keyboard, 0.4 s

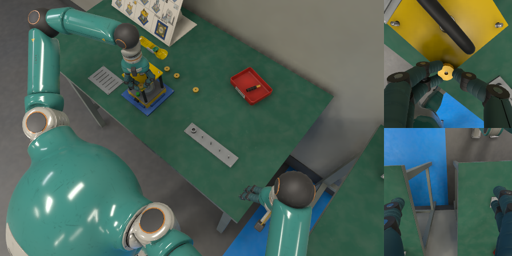R 184 764 138, 0 100 1, -76 -1 65, 126, tips 0 -75 146, 12 74 147, -12 74 147. L -204 816 596, -1 100 -1, 100 1 1, 12, tips 0 15 144, 12 -15 146, -12 -14 146. Base. Camera 968, -2 89 46, 100 2 0

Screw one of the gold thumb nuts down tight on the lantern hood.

L> e1 thumb 0 26 13 index 0 -20 8 middle 0 -20 9
